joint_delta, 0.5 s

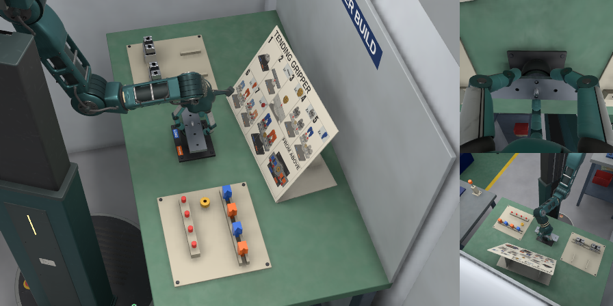R joints 77 12 94 38 -93 114, 233 -352 78, 0 3 -100, -100 7 0, 64, tips 0 -39 152, 31 18 152, -40 23 153. Torso joints 820. Base. Camera -945 -680 1548, 59 11 -80, 22 -97 2

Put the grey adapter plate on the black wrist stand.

R500501515501490509505t500494501i506503501m505497499 B500500500
